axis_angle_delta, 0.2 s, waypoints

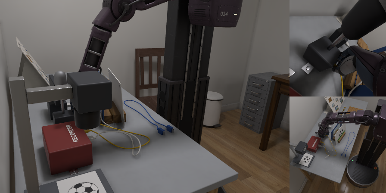R -19 -590 44, 0 4 -100, -100 -8 0, 7, tips 12 29 105, 18 49 106, 3 48 106, -10 41 101, -23 43 92. Base. Camera 819 -773 445, -81 47 -35, 48 87 4

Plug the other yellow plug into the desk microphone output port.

position: 0.0 2.4 -0.2; rotation: 0.61 0.07 -0.79 5.5; gripper: 2.1; thumb: 0.1 -0.6 0.0; index: 0.0 0.8 0.0; middle: 0.0 0.9 0.0; ring: 0.0 1.3 0.0; little: 0.0 1.4 0.0
base: 0.1 0.0 0.0
